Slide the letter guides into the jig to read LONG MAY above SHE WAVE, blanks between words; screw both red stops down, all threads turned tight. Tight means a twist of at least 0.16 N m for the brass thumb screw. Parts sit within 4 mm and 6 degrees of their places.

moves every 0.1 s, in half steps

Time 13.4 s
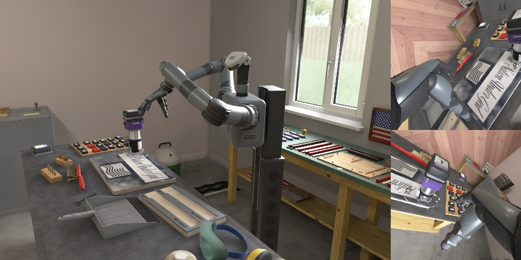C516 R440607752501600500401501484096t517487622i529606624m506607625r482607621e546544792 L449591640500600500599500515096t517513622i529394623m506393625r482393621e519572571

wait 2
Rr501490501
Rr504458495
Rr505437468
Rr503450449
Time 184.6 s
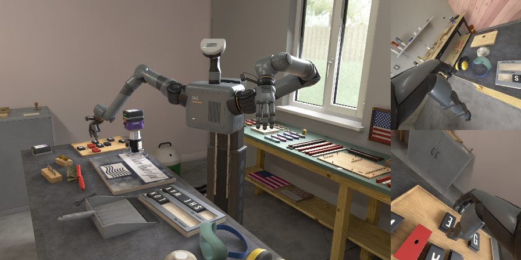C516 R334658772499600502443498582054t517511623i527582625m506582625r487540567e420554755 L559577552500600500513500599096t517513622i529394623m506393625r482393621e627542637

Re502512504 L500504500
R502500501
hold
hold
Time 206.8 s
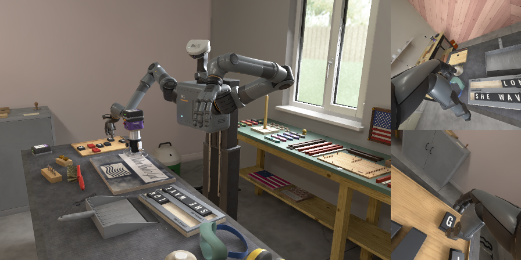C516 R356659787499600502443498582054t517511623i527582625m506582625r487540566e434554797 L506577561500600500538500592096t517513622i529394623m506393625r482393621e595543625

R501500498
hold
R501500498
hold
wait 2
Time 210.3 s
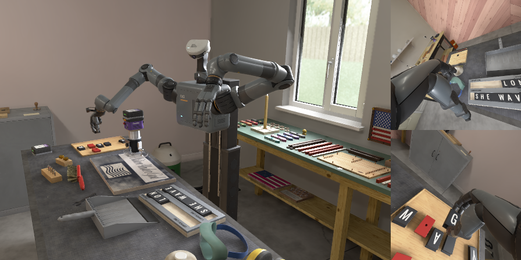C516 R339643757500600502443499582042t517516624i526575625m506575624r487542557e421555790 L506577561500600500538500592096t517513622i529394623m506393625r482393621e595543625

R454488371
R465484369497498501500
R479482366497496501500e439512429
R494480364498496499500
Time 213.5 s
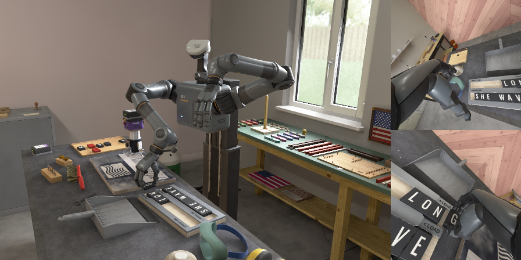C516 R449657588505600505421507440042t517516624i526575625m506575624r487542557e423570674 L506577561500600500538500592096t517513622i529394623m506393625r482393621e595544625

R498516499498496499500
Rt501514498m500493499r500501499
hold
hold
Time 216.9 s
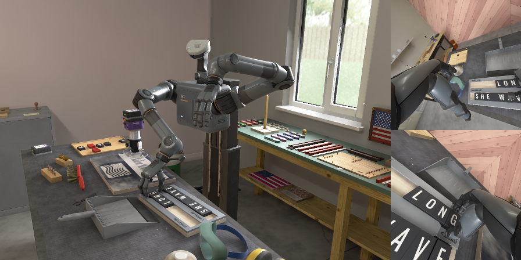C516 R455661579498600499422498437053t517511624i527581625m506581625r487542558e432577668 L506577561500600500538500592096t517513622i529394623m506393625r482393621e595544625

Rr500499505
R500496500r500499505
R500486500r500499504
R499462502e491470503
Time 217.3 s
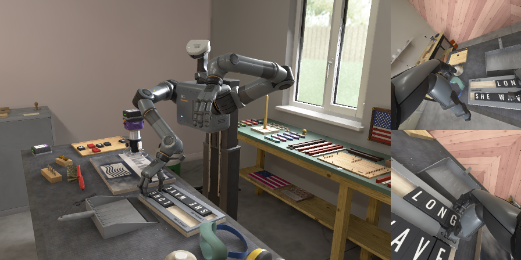C516 R455660579499600499422498437055t517511624i527582625m506582625r487541565e432577668 L506577561500600500538500592096t517513622i529394623m506393625r482393621e595544625

R497430505500504500500e488452507
R487412520500516500500r500500501e478446514
R470408538500532500500e472446520
R451418556501546498500e469446525
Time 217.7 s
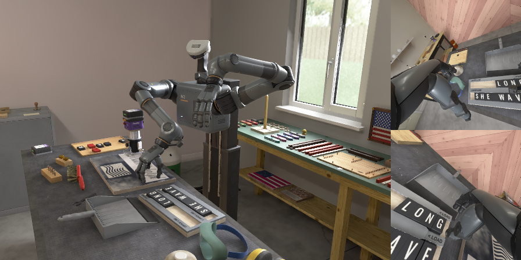C516 R451643583498600499415498447055t517511624i527582625m506582625r487540567e428566671 L506577561500600500538500592096t517513622i529394623m506393625r482393621e595544625

R432430570501558498500
R421438579503562499500
R417442582502558501500
R416446583502552501500e454462551
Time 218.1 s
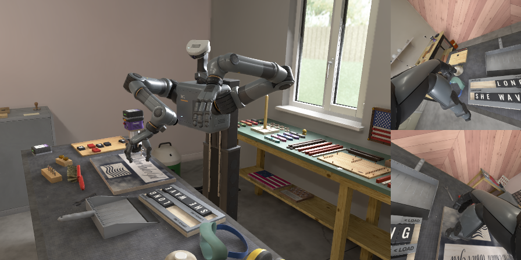C516 R436629598498600499401498487055t517511624i527582625m506582625r487540567e418557680 L506577561500600500538500592096t517513622i529394623m506393625r482393621e595544625

R415450585503544499500
R414454589503538499500
R416458593503532499500
R419462597502526501500e452474586
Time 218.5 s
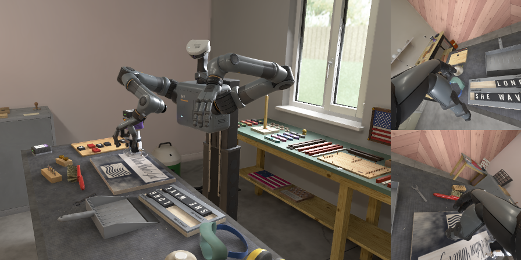C516 R418619617499600500401499515055t517511624i527582625m506582625r487540567e407551695 L506577561500600500538500592096t517513622i529394623m506393625r482393621e595544625

R419468600502522501500e458476592
R422472602503520499500e464478598
R425476606503516499500e470482607
R426480607502512501500e476488612
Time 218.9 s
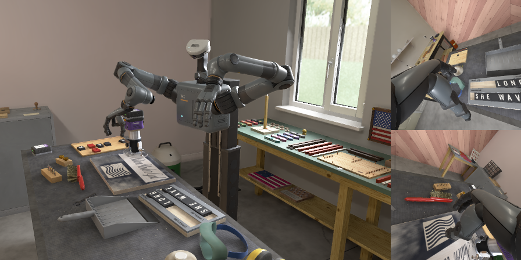C516 R401612638499600500404499529055t517511624i527582625m506582625r487540567e399546716 L506577561500600500538500592096t517513622i529394623m506393625r482393621e595543625

R429484611502510501500e483496616
R431488610503510499500e492498620
R433490612503508499500
R436492614502506501500
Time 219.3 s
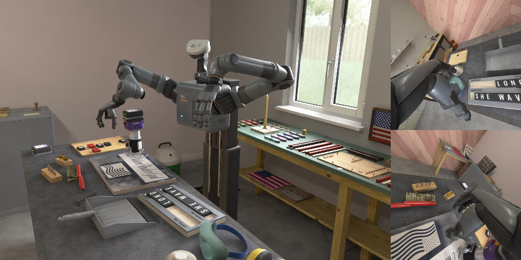C516 R386609662499600501406499535055t517511624i527582625m506582625r487540567e397545742 L506577561500600500538500592096t517513622i529394623m506393625r482393621e595543625

R438496615502504501500
R441498614500504500500
R442502615500504500500
R446506618502504501500
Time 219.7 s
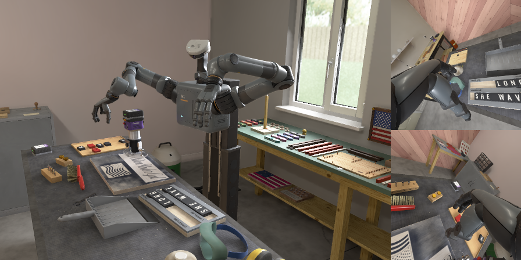C516 R373609686499600500407499538055t517511624i527582625m506582625r487540567e404550768 L506577561500600500538500592096t517513622i529394623m506393625r482393621e595543625

R447510619502504501500
R450514618500504500500
R452516619500506500500
R455520619502506501500e571520566
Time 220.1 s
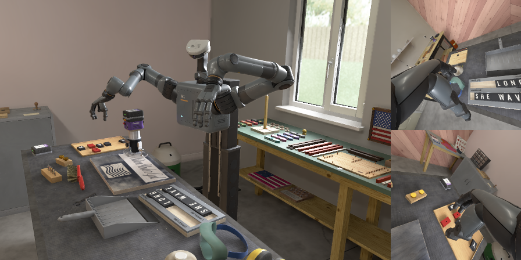C516 R362612712499600500409499540055t517511624i527582625m506582625r487540567e418554787 L506577561500600500538500592096t517513622i529394623m506393625r482393621e595543625

R459526619502508501500e569520555
R462532619500510500500e566516546
R467540618500514500500e559508534
R474552615502518501500e550506526
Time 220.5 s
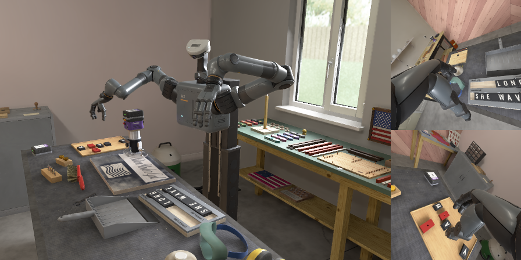C516 R354618737499600501412499547055t517511624i527582625m506582625r487540567e432558797 L506577561500600500538500592096t517513622i529394623m506393625r482393621e595543625

R482568613502524501500
R493590601500534500500
R508618582500544500500
R517628554502546501500
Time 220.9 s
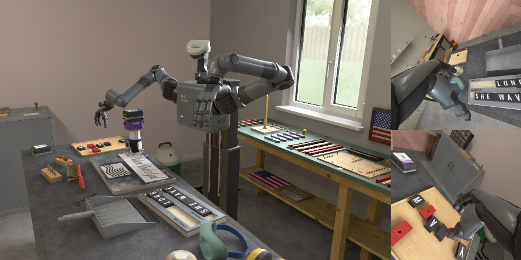C516 R352634757499600501423499563055t517511624i527582625m506582625r487540567e435557799 L506577561500600500538500592096t517513622i529394623m506393625r482393621e595544625

R522620529502540501500
R519592511499530502500
R513558502499516502500
R506528499500506500500
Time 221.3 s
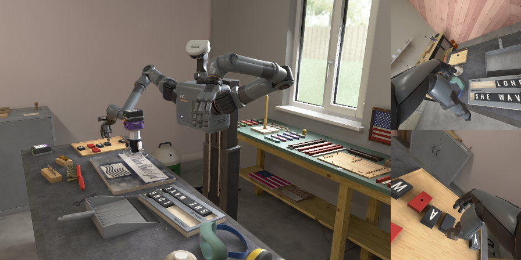C516 R356658763499600501442499582055t517511624i527582625m506582625r487540567e425557793 L506577561500600500538500592096t517513622i529394623m506393625r482393621e595544625

hold
R500500500
hold
hold
hold
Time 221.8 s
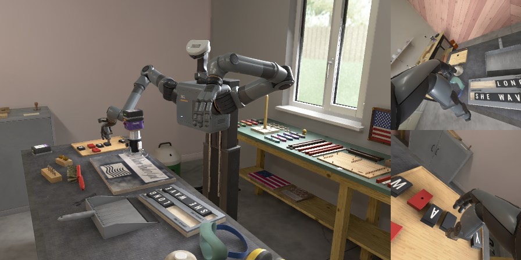C516 R357659763500600501443499582055t517511624i527582625m506582625r487540567e424557792 L506577561500600500538500592096t517513622i529394623m506393625r482393621e595544625

hold
R502506501
R502514501
R500518500
R500520500
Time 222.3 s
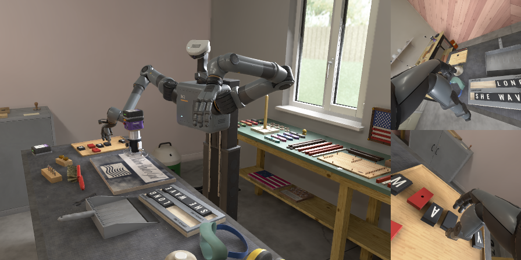C516 R357662763500600501443499582055t517511624i527582625m506582625r487540567e422557792 L506577561500600500538500592096t517513622i529394623m506393625r482393621e595544625

R500520500
R500516500
R500508500
hold
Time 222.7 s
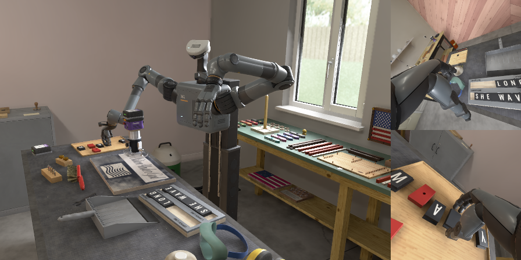C516 R357665763500600501443499582055t517511624i527582625m506582625r487540567e420558790 L506577561500600500538500592096t517513622i529394623m506393625r482393621e595544625

hold
Rt500503500i500497500m500497500
Rt500509500i499492500m500494500
Rt500505500i500495500
Rt500504500i500495500m500494500
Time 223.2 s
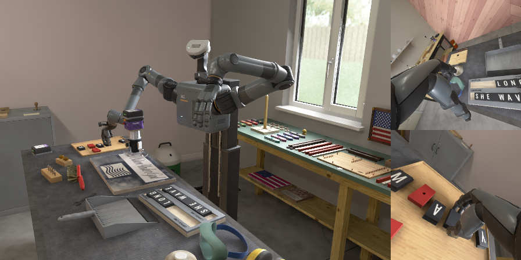C516 R357665763500600501443499582045t517516624i526577625m506577625r487540567e420558790 L506577561500600500538500592096t517513622i529394623m506393625r482393621e595544625

Rt500501500i500499500m500498499
Rt501507499i500497500m500497499r500500498
Rt501513498i500495499m500496498r500500497
Rt501514498i500494499m500494498r500500497
R500498500t501514498i499493499m500492498r500500497
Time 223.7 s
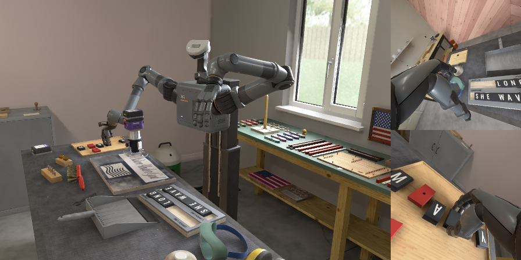C516 R357665763500600501443499582043t517517623i526576625m506576624r487540564e420558790 L506577561500600500538500592096t517513622i529394623m506393625r482393621e595544625

R500490500t501513498r500500497
R500474500m500493499r500500497
R496444502r500500497
R489420502
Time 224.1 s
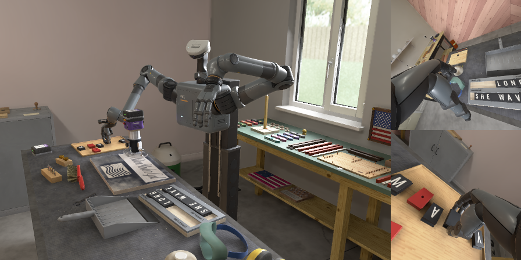C516 R356659763500600501443499582042t517517623i526576625m506576625r487540560e424557793 L506577561500600500538500592096t517513622i529394623m506393625r482393621e595544625

R466418494500496500500r500501497
R441430480500494500500
R426454446498494499500
R423476413r500501499
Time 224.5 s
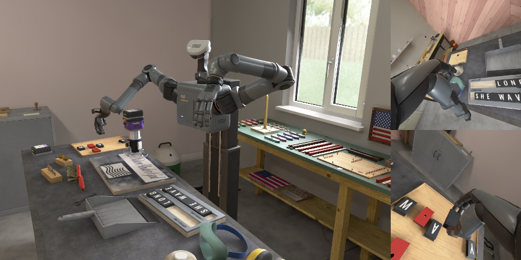C516 R346644758500600500440499580042t517517623i526576625m506576625r487541558e423556792 L506577561500600500538500592096t517513622i529394623m506393625r482393621e595544625

R436492390499498497500
R454498381
R474498377
R489498375497500501500
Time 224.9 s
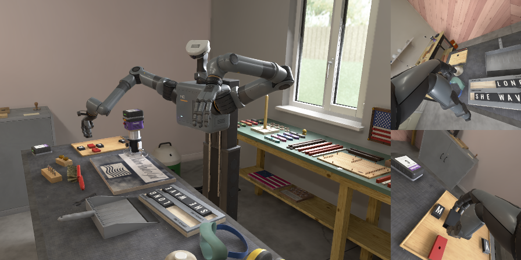C516 R335643733501600500440501580042t517517623i526576625m506576625r487542557e406558776 L506577561500600500538500592096t517513622i529394623m506393625r482393621e595544625

R504500375497498501500
R515502376e458504422
R527504376500496500500
R535502379498494499500
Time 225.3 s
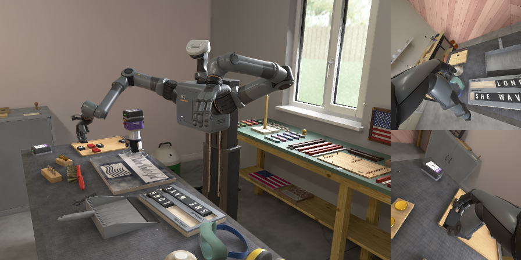C516 R337644710501600499439501579042t517517623i526576625m506576625r487542557e397560759 L506577561500600500538500592096t517513622i529394623m506393625r482393621e595544625

R548502385498492499500
R556502386498490499500e482504430
R565502392498488499500e486502431
R570502395498488499500e489506433
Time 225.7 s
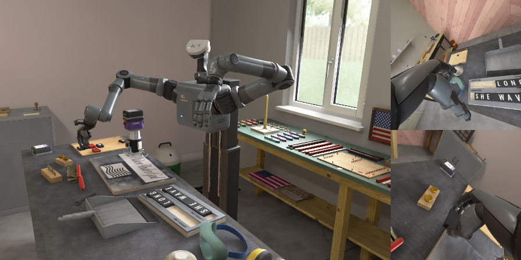C516 R350644682502600499433502574042t517517623i526576625m506576625r487542557e393561744 L506577561500600500538500592096t517513622i529394623m506393625r482393621e595543625

R575504398498486499500e493506431
R580504402498484499500e498502431
R585502405498482499500
R587502409498480499500
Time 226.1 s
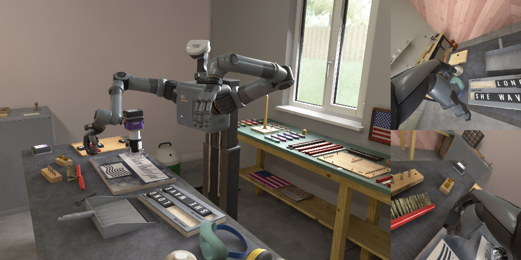C516 R364645663503600498426503567042t517517623i526576625m506576625r487542557e392562729 L506577561500600500538500592096t517513622i529394623m506393625r482393621e595544625

R590502411498476499500
R592502412498474499500e513504427
R593502415498472499500e517500427
R594502416498470499500
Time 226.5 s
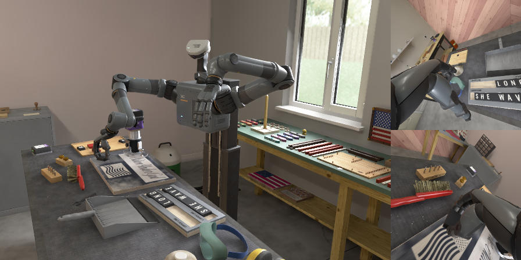C516 R386646642504600498414504551042t517517623i526576625m506576625r487542557e394563714 L506577561500600500538500592096t517513622i529394623m506393625r482393621e595544625

R598502418499468497500
R596500420501464498500
R596498420500462500500e534502431
R596498420498458499500e538502432
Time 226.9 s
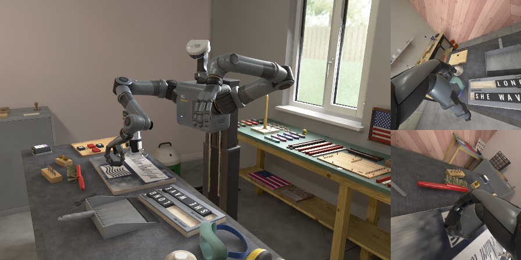C516 R407646625505600500404505527042t517517623i526576625m506576625r487542557e401565699 L506577561500600500538500592096t517513622i529394623m506393625r482393621e595544625

R596498420498454499500e538504439
R596498420498450499500e540506443
R595500419498444499500e542506448
R593506418499440497500e546506449
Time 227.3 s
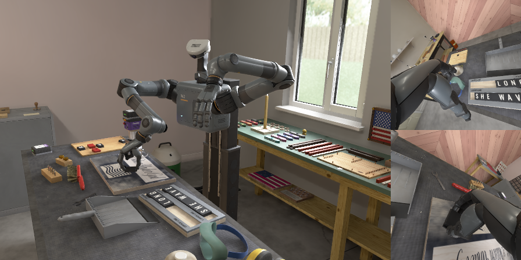C516 R426646609505600501400505495042t517517623i526576625m506576625r487542557e410567686 L506577561500600500538500593096t517513622i529394623m506393625r482393621e595543625

R586520421499438497500e545512453
R579534425498438499500
R560544439498446499500
R540546454498458499500
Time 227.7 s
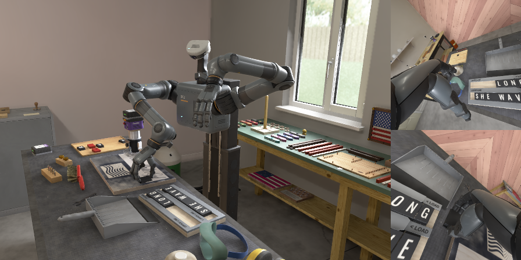C516 R445652592505600504414506449042t517517623i526576625m506576625r487542557e419571677 L506577561500600500538500592096t517513622i529394623m506393625r482393621e595544624

R519540474498476499500
R507528490498490499500
R501516498498496499500
hold
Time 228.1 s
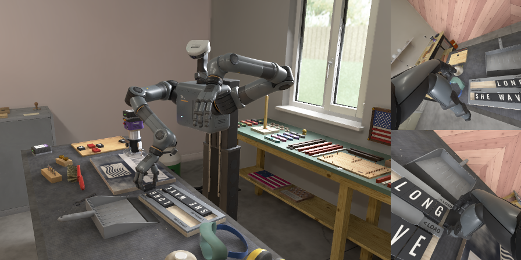C516 R449658588505600504421507439042t517517623i526576625m506576625r487542557e421575675 L506577561500600500538500592096t517513622i529394623m506393625r482393621e595544624

hold
hold
hold
R502506497
R506512494
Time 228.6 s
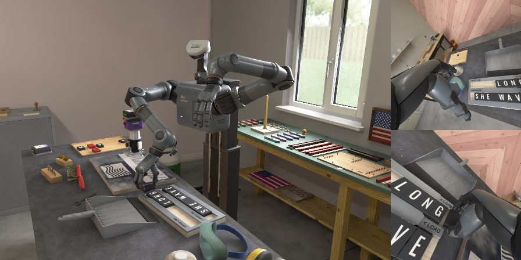C516 R449659588505600504421507439042t517517623i526576625m506576625r487542557e421576675 L506577561500600500538500592096t517513622i529394623m506393625r482393621e595544624

R506512494
R503506495
R499502494
R497500493
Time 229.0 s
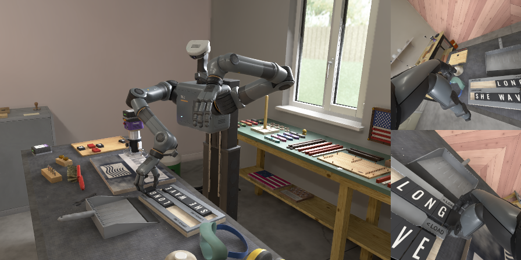C516 R449661586505600504421507439042t517517623i526576625m506576625r487542557e423577674 L506577561500600500538500592096t517513622i529394623m506393625r482393621e595544624

R502502494494500506500e510494492
R507504493489500512500e514494493
R512502489 Le500498500
R514502486498500503500
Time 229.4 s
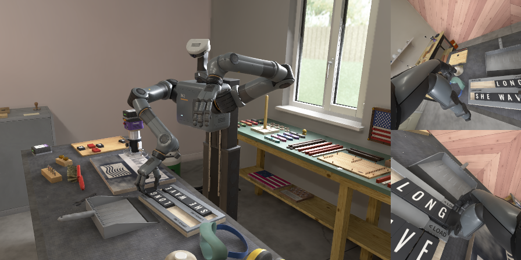C516 R451661585500600500421500438042t517517623i526575625m506575625r487542557e425577672 L506577561500600500538500593096t517513622i529394623m506393625r482393621e595543625

R517500482
R515498481
R515500481
R514500483
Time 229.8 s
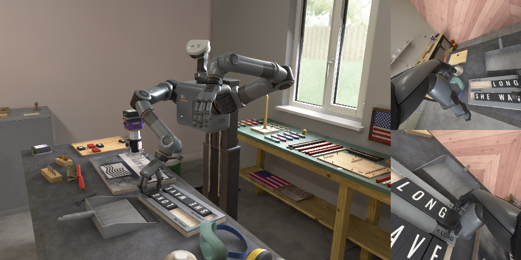C516 R454661581500600500421499438042t517517623i526575625m506575625r487542557e430579670 L506577561500600500538500592096t517513622i529394623m506393625r482393621e595544625

R509500489
R505502496
hold
hold
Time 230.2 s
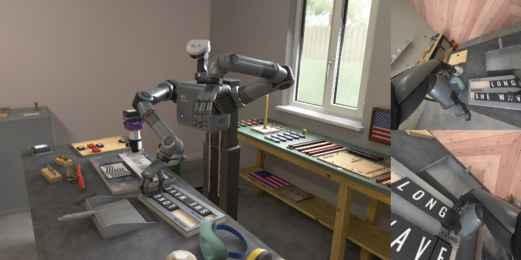C516 R455662579500600500421499438042t517517623i526575625m506575625r487542557e432580669 L506577561500600500538500592096t517513622i529394623m506393625r482393621e595544625

hold
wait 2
Rt500507499i500497499m500497499
Rt500501500i500499500m500499500
Rt500499500i500501500m500501500
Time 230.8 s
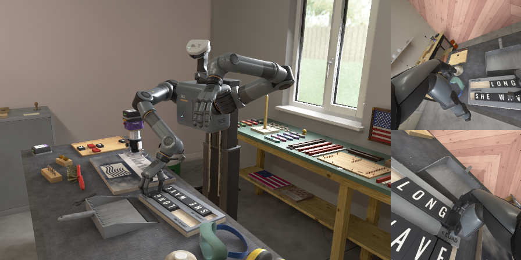C516 R455662579500600499421499438044t516516623i526576624m506576625r487542557e431580669 L506577561500600500538500592096t517513622i529394623m506393625r482393621e595544625

Rt500499500i500502500m500502500
Rt500498500i500502500m500502500
Rt500497500i500503500m500503500
Rt500496500i500504500m500504500r500499504
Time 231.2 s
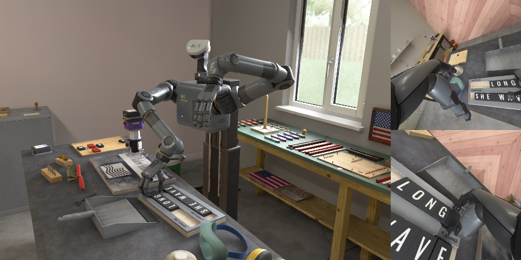C516 R455662579500600499421499438049t516513624i526578625m506579625r487542557e431580669 L506577561500600500538500592096t517513622i529394623m506393625r482393621e595544625

Rt500498500r500498506
Rr500498506
Rr500499505
R500494500r500500504
